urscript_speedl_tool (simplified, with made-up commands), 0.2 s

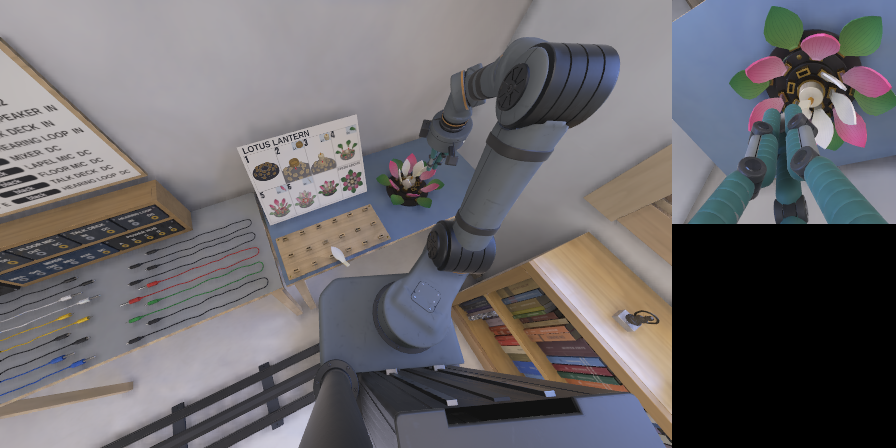R 326 571 543, 13 97 18, -74 22 -63, 6. Base. Head -4 61. Camera 759, 0 88 48, 100 0 0

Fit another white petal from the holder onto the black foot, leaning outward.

speedl(in_tool([-0.017, 0.031, 0.146, 0.33, 0.34, -0.72]), a=5)
rq_move(255)
set_base([0.000, 0.000, 0.00])
set_head([0.00, 0.00])
